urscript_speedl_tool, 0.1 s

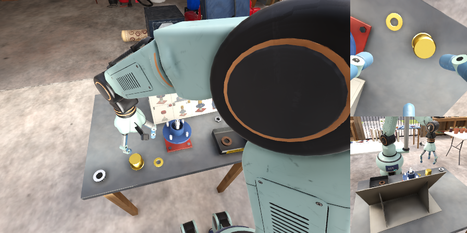R -142 487 303, 0 100 1, -98 0 -18, 94, tips 0 -59 147, 45 26 147, -46 27 147. Base. Camera 650, 0 77 64, 100 0 0

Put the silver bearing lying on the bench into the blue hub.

speedl(in_tool([0.089, 0.220, 0.029, -0.01, 0.03, 0.08]), a=5)
rq_move(119)
set_thumb([0.000, 0.025, 0.000])
set_index([-0.031, -0.018, -0.030])
set_middle([0.035, -0.020, -0.020])
set_base([0.000, 0.000, 0.00])
